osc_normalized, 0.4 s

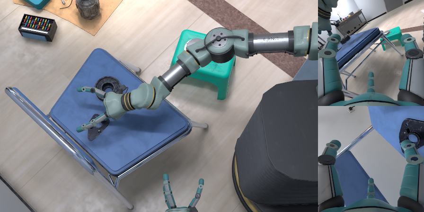R 841 -135 582, 90 1 -44, -24 86 -46, 142, tips 0 -82 146, 71 41 146, -71 41 146. L 542 99 472, -1 -100 -7, -100 1 1, 142, tips 0 82 147, 71 -41 147, -71 -41 147. Camera 621 384 1878, -2 -38 -92, -100 4 0

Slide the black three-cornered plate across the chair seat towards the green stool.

[0.024, 0.026, 0.003, 0.015, 0.006, -0.009, -1.00, 0.000, 0.000, 0.000, 0.000, 0.000, 0.000, 0.000, 0.000, 0.000, 0.000, 0.000, 0.000, 0.000, 0.000, 0.000, -1.00, 0.000, 0.000, 0.000, 0.000, 0.000, 0.000, 0.000, 0.000, 0.000]
